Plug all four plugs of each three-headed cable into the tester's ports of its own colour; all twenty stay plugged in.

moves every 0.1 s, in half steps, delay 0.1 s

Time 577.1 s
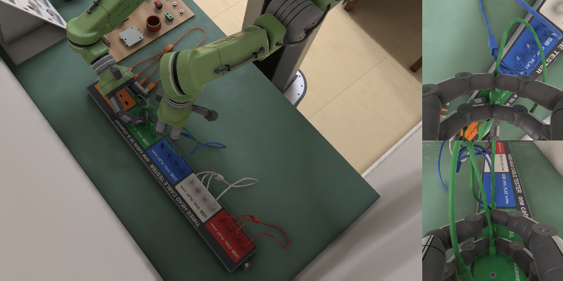C569 R469730356558542430424498435000t518496644i518504645m482507645r482491646e484676450 L491712345490599504466500406000t518508631i518495631m482494631r482507631e556665391

hold
Rt500533474i500454455m500451455r500550454
Rt500528479i500459464m500455464r500546463
Rt500522484i500466473m500461472r500540471
R506520505t500516489i500473481m500468480r500533479
Rt500510493i500482488m500476487r500525486
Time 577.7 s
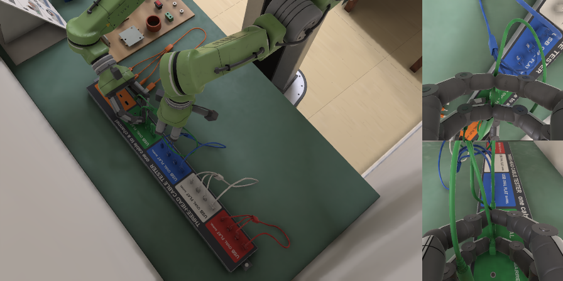C569 R469730356558542430424498435000t518494644i518503644m482508646r482491646e484676450 L491712345490599503466500406000t518508631i518495631m482494631r482507631e556665391

R506520505503498500500t500504497i500492495m500485493r500517493
Rt500497500i500502501m500494498r500507498
Rt500497500i500504501m500495498r500506498
Ri500503501m500494498
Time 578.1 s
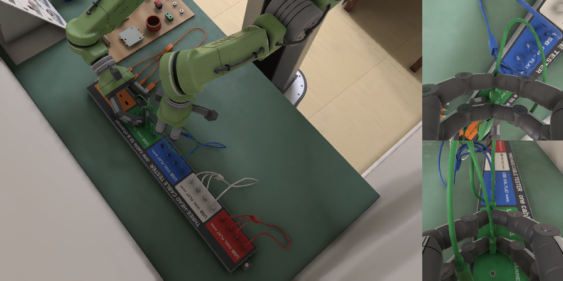C569 R469731356558543431424499435000t518490644i518505645m482509646r482491646e484676450 L491712345490599504466500406000t518508631i518495631m482494631r482507631e556665391

Rt500506497i500491495m500483493r500517493
Rt500524486i500467476m500461474r500539474
Rt500536472i500455453m500447449r500552450
Rt500533472i500457455r500552449
